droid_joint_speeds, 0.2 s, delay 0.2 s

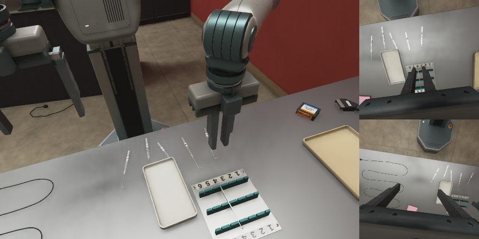R joints 109 31 -97 90 -74 92 -122, 646 -160 257, 0 0 -100, 0 100 0, 128. L joints 92 26 -91 71 92 -92 45, 731 186 135, -2 0 -100, 0 100 0, 20. Torso joints 720. Camera 1057 7 548, -71 19 -68, 31 95 -6

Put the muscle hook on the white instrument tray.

[0.00, 0.01, 0.00, 0.00, 0.00, 0.00, 0.00, 0.00, -0.20, -0.29, 0.01, -0.65, -0.10, 0.16, -0.36, 0.84, 0.000]
